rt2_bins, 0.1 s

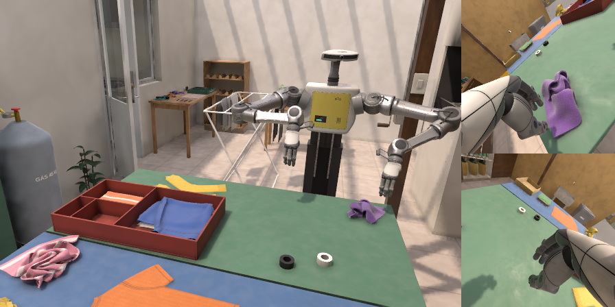R 611 -144 1023, -5 0 -100, 100 -1 -5, 32, tips 15 26 134, 25 75 135, 6 75 136, -12 75 131. L 553 297 902, 5 -1 -100, -97 25 -5, 32, tips 15 -27 134, 25 -75 136, 6 -75 135, -12 -75 131. Base. Camera 2118 -5 1595, -90 -27 -34, -30 95 2

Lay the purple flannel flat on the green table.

0 128 128 128 128 128 128 177 128 128 128 128 128 128 128 128 128 128 128 128 128 128 126 128 128 128 176 128 128 128 128 128 128 128 128 128 128 128 128 128 128 128
